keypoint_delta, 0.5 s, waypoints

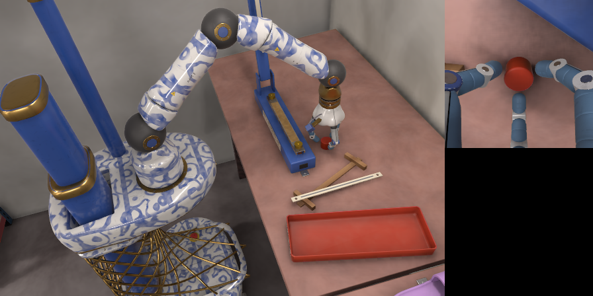R 210 852 834, 0 100 0, -22 0 98, 44, tips 0 -30 147, 26 15 147, -26 15 146. Camera 1662, -10 71 70, 99 15 0

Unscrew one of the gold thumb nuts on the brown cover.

R493429494483500505517500499t500500500i500499500m500500500
